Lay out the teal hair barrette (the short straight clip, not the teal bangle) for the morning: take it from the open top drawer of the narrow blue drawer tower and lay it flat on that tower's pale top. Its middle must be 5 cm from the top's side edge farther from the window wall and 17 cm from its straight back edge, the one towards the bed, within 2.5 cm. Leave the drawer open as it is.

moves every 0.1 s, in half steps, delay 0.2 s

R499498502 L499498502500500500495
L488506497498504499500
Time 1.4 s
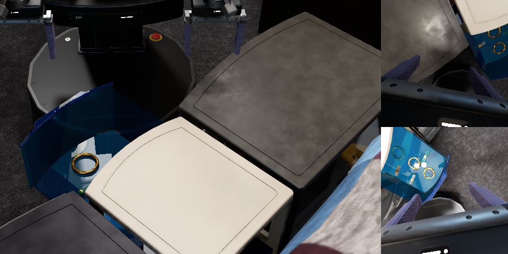C547 R421740523500600500400500492110e393666602 L528751544500600500400500492110e529663626

L468518486496508499485
L449530476494512501500
L432540469493518500477
L421546464488524499500
L416548461487526501482
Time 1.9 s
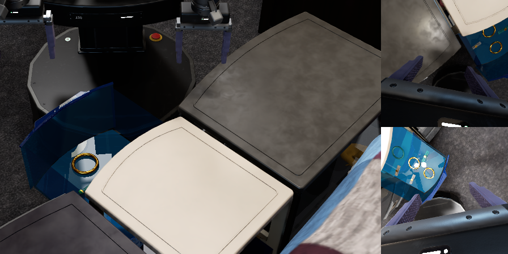C547 R420740523500600500400500492110e393666602 L517757539500600496400500501088e527664622

L414550460486526503500
L415550458486528503484
L416550461486530503500
L414550460485530505486
L414550460486528507500
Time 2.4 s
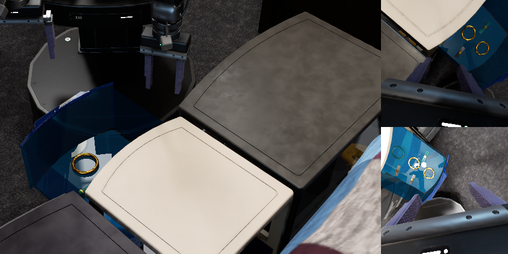C547 R420740523500600500400500492110e393666602 L494772527496599485404500528058e522669610

L415552458487530506491
L414554460487530506500
L418556460488526507500
L423560461490524508500
L424564462490524508500
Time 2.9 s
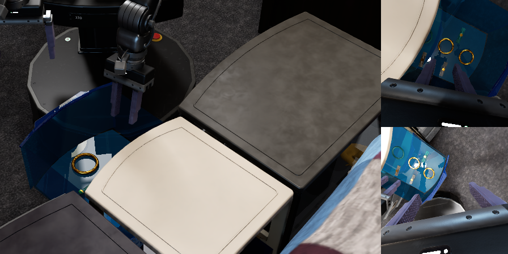C547 R420740523500600500400500492110e393666602 L470787516486596477415500552040e514678596

L433572463491520506500
L444580465492512504500
L456582469
L468580472
L478574476
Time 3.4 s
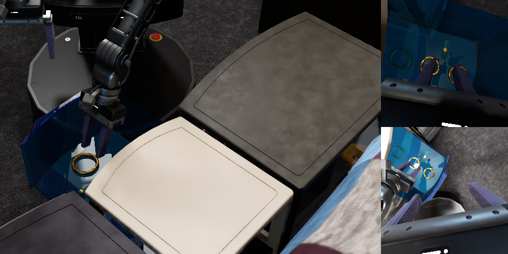C547 R420740523500600500400500492110e392666602 L453808506478594474423500564040e506696582

L484566480
L489552483
L493540488
L496524492
L499510497
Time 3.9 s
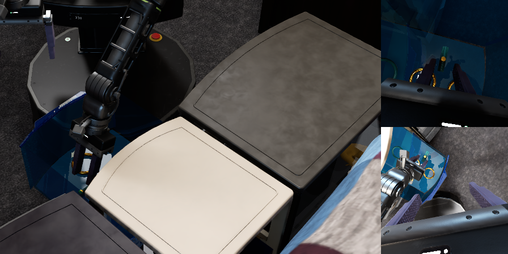C547 R420740523500600500400500492110e392666602 L448825501478594474423500564040e499711576

hold
hold
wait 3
L502496501
hold
hold
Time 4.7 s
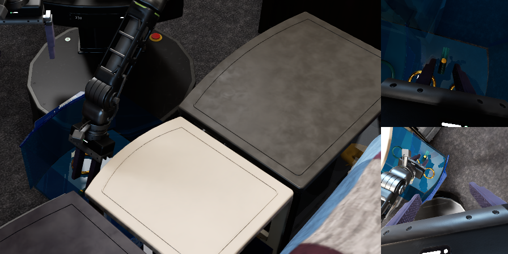C547 R420740523500600500400500492110e392666602 L448826500478594474423500564040e499712576

L500500500
L496512495500502500500
L493526488
L493532488
L491528492500500500491
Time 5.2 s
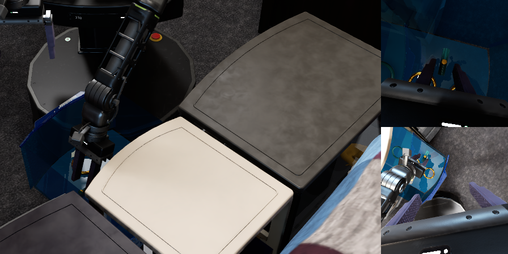C547 R420740523500600500400500492110e392666602 L447829499478594474424500565040e498716575

L492522494
L495516497
L498506499500502500491
hold
hold
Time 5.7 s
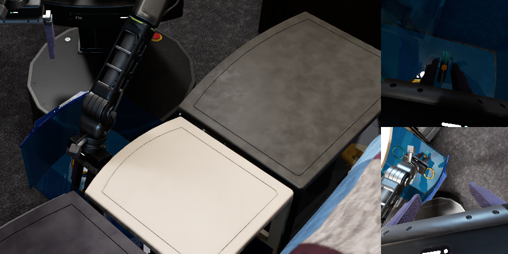C547 R420740523500600500400500492110e392666602 L446835497478594475424500565026e496722574

L502500501500498500491
hold
L499498502499500502492
hold
L502496501
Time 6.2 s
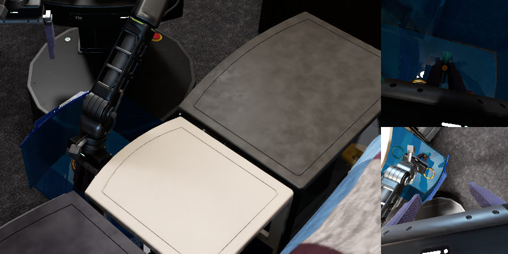C547 R420740523500600500400500492110e392666602 L446835497478594474424499565016e496722574

L505488503
L507476507500500500493
L508462510
L508456513
L509458511
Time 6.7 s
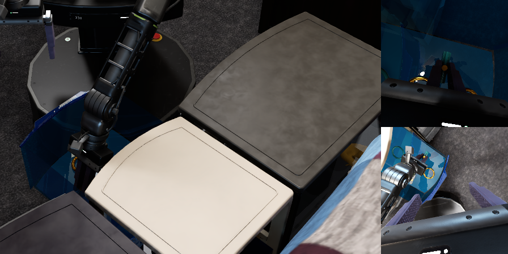C547 R420740523500600500400500492110e392666602 L447830498477594474424500565016e498717575

L509464511
L504478508
hold
hold
L506478506
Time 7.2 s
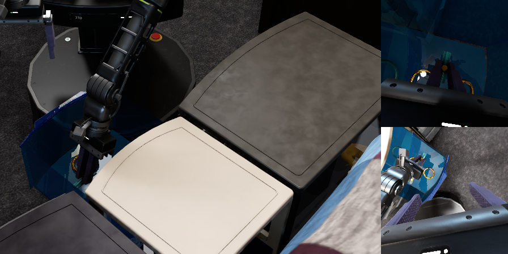C547 R420740523500600500400500492110e392666602 L449823500477594475424499565016e500710577

L511454512
L517434518
L521420523
L524408525501500498500
L530404524501496498500e533436536
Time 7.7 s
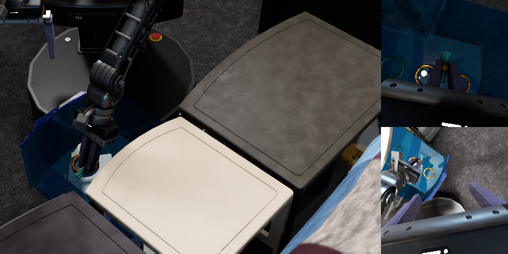C547 R420740523500600500400500492110e392666602 L452810504477594474424500565016e505698581

L533408519500482500500
L535416516500470500500
L538424511501464498500
L544432505503462499500
L549440499500462500500
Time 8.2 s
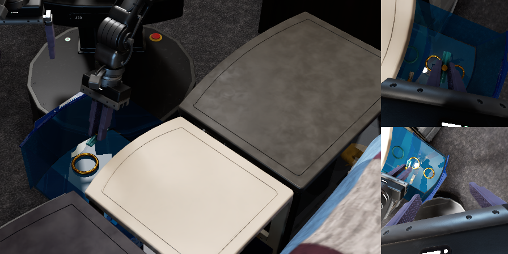C547 R420740523500600500400500492110e392666602 L461786508483594470413500549016e509680593

L554446495500464500500
L557454490500464500500
L559462486500464500500
L561468483500464500500
L563472481499462497500
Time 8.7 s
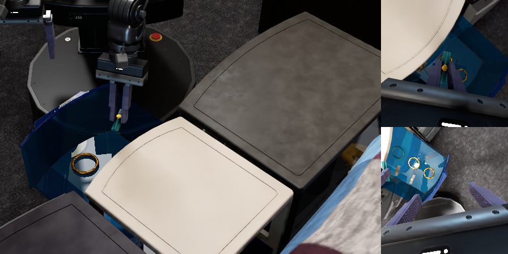C547 R420740523500600500400500492110e393666602 L476772506494594466401499516016e510673601

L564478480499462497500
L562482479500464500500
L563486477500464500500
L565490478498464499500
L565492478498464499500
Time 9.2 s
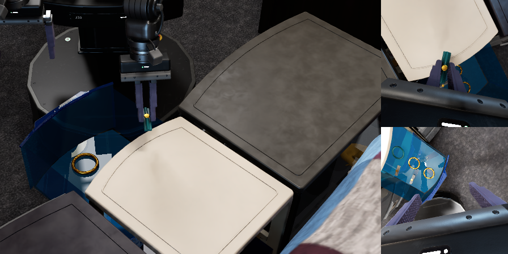C547 R420740523500600500400500492110e392666602 L494767500507594467402500480016e509673600

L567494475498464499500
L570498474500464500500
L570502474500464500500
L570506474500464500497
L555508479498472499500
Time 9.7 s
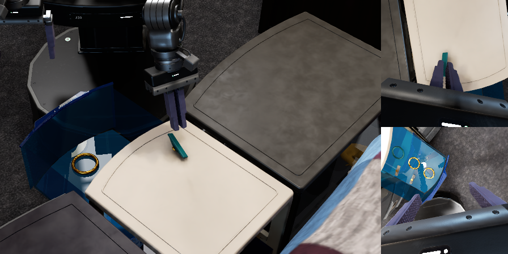C547 R420740523500600500400500492110e392666602 L512766494518594471415500447008e509679594

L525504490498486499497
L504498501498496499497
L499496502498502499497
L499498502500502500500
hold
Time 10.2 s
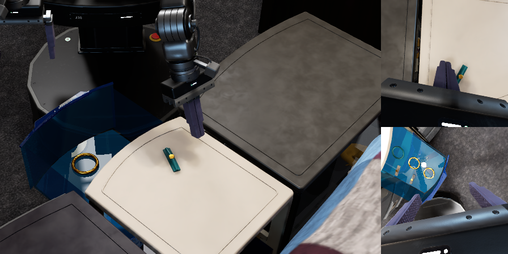C547 R420740523500600500400500492110e392666602 L520767491522594473422500437000e509682591

hold
L483502501500508500516
L465508498500518500537
L457512496500526500500
L457512496500528500540
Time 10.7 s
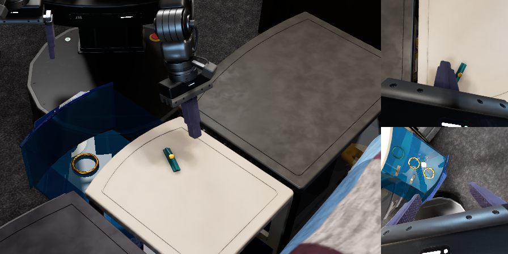C547 R420740523500600500400500492110e392666602 L516768490520594472418500442000e509683591

L457514496500526500500
L460516495500524500500
L470518495500516500500
L482518495
L491512499
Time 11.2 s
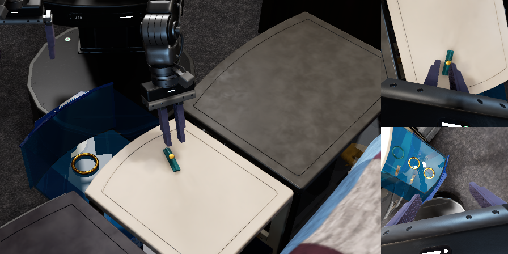C547 R420740523500600500400500492110e392666602 L505773488514594469408501462031e508684590

L497502501499500502500
hold
hold
L503512495
L505526489
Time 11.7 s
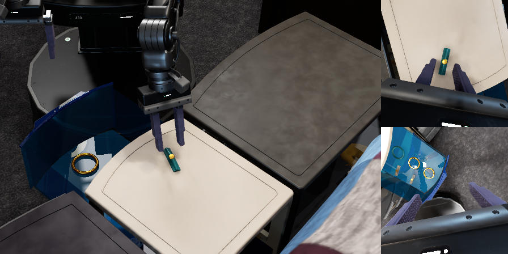C547 R420740523500600500400500492110e392666602 L504775488513594468407500462040e507685590

L505530489
L503526492500500500491
L503520495
L502514497
L501506498
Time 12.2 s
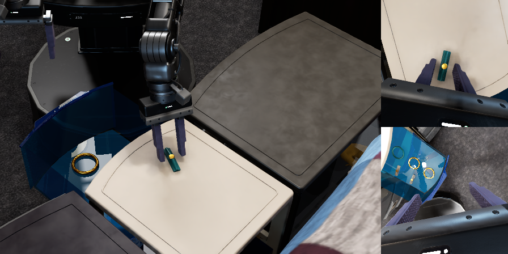C547 R420740523500600500400500492110e392666602 L505782485513594469407500462040e507690586

hold
L502498501500500500495
L501498503500500500491
L499498502500500500491
L499498502500502500491
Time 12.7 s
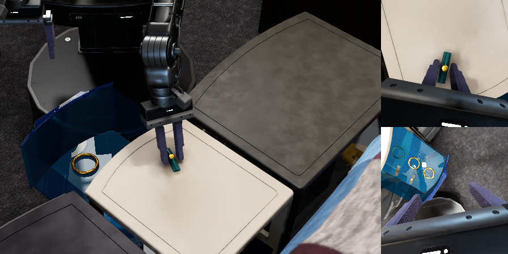C547 R420740523500600500400500492110e392666602 L505783485513594469407500462022e507690586

L499498502500502500492
hold
L500498500500500500493
L501496503
L498488506
L496476509
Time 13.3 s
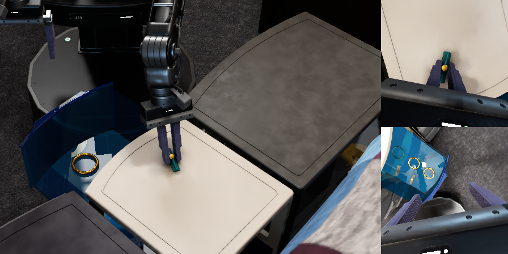C547 R420740523500600500400500492110e392666602 L505783485513594469407500463016e507690586

L496464514
L496456517
L496458514
L495464511
L497478508
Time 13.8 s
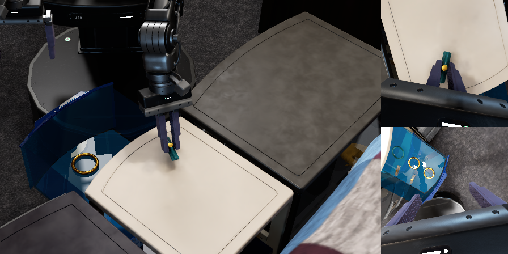C547 R420740523500600500400500492110e392666602 L504774488513594468407500463016e507684590

L499492504
hold
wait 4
L501500503
hold
hold
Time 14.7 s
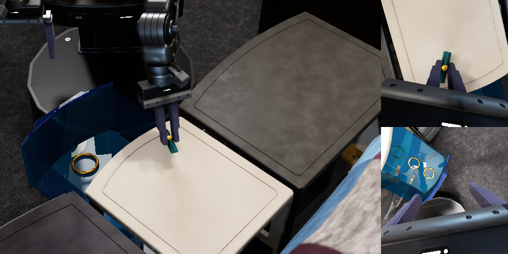C547 R420740523500600500400500492110e392666602 L504771489513594469407500463016e507683591

hold
L518494498498498499500
L539490492498494499500
L557488490499486502500
L569488490500476500500
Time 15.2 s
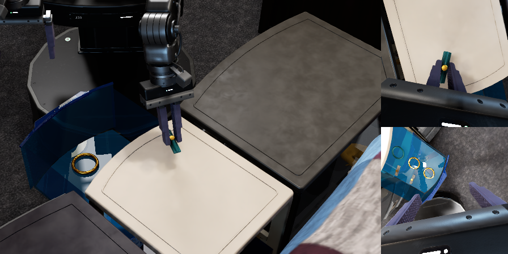C547 R420740523500600500400500492110e392666602 L508771488514594468408500461016e509683591

L575492492500468500500
L570498491500466500500
L570510491498468499500
L563524491498470499500
L548534496498472499500
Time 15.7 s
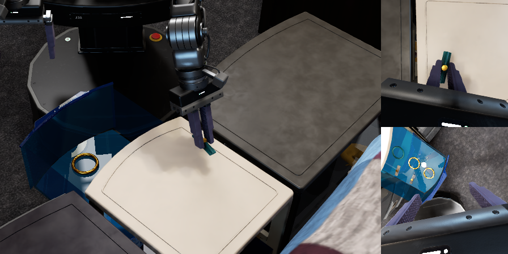C547 R420740523500600500400500492110e392666602 L527770485521594473422500437016e511689587

L533540498498478499500
L520538499500486500500
L510532499500492500500
L502524501
L499516502
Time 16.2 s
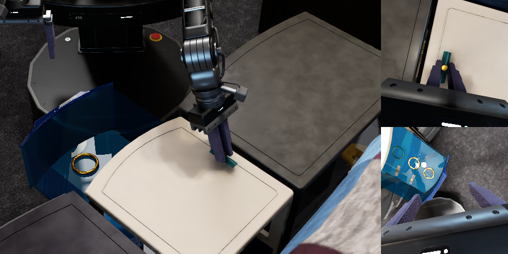C547 R420740523500600500400500492110e392666602 L536781484526594478435500424016e512698582

hold
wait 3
L499500502500500500516
hold
L501498503
hold
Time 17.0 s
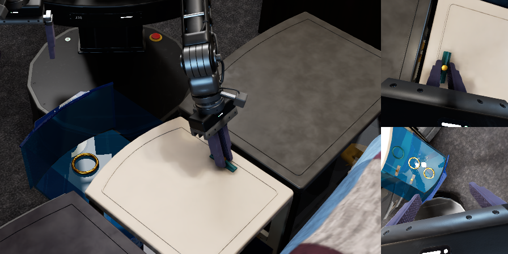C547 R420740523500600500400500492110e392666602 L536783484526594477435500424016e512698582

hold
hold
L499496502
L496480507
L490458512500500500538
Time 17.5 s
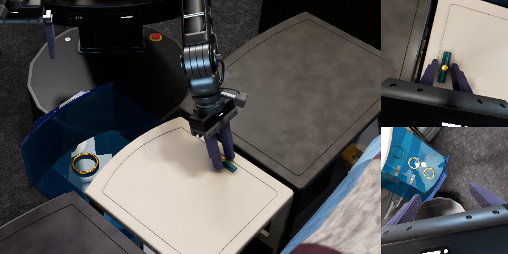C547 R420740523500600500400500492110e392666602 L536783484526594478435500424032e512698582

L488436521
L487422530500500500540
L491416535500500500540
L495420537500500500540
L497432537500500500540
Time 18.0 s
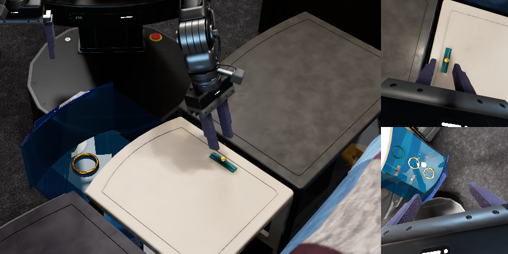C547 R420740523500600500400500492110e392666602 L533766490526594477435499424049e511686589

L500442533500500500540
L502454530502500501540
L503464524502500501534
L503480514
hold
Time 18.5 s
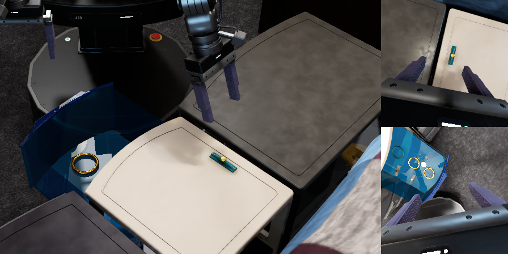C547 R420740523500600500400500492110e393666602 L533751498526594477435499424094e513676598

hold
hold
hold
hold
hold
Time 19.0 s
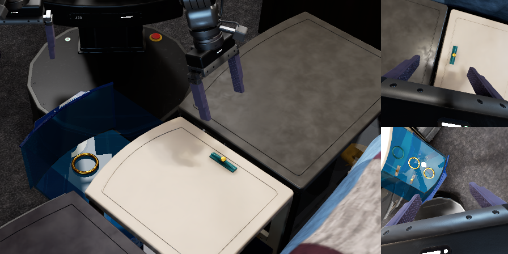C547 R420740523500600500400500492110e392666602 L533751499526594477435499424110e513675599

hold
hold
hold
hold
hold
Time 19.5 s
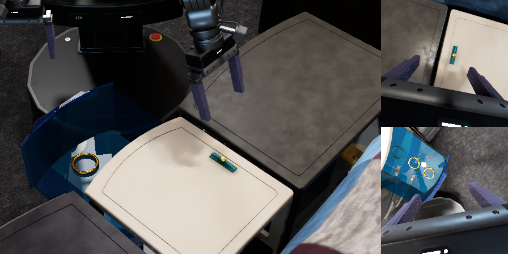C547 R420740523500600500400500492110e392666602 L533751499526594477435499424110e513675599

done
